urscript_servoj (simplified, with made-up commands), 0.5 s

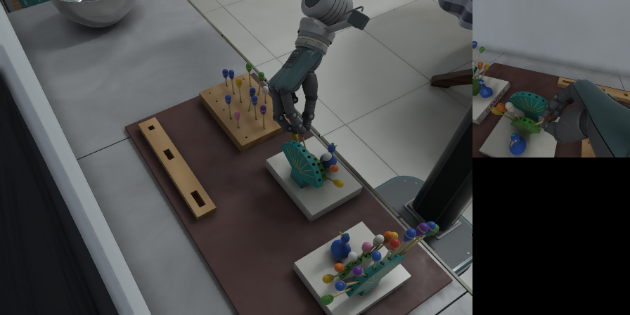R joints 98 64 -110 124 45 -36 97, 522 -91 994, 9 54 -84, 100 -5 7, 1, tips 15 39 124, 24 53 125, 6 58 125, -10 43 56, -22 42 51. Torso joints 700. Base. Camera 905 301 1585, -32 -52 -79, -85 53 0
servoj([1.7078, 1.1102, -1.9279, 2.1640, 0.7914, -0.6354, 1.6950])
rq_move(251)
set_thumb([0.015, 0.039, 0.124])
set_index([0.024, 0.053, 0.125])
set_middle([0.006, 0.058, 0.125])
set_ring([-0.010, 0.043, 0.056])
set_little([-0.022, 0.042, 0.051])
set_torso([0.700])
set_base([0.000, 0.000, 0.0000])

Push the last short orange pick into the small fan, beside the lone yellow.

servoj([1.6883, 1.1080, -1.9260, 2.1532, 0.7872, -0.6116, 1.7060])
rq_move(255)
set_thumb([0.016, 0.055, 0.118])
set_index([0.022, 0.047, 0.122])
set_middle([0.006, 0.048, 0.121])
set_ring([-0.010, 0.043, 0.055])
set_little([-0.021, 0.041, 0.051])
set_base([0.000, 0.000, -0.0002])
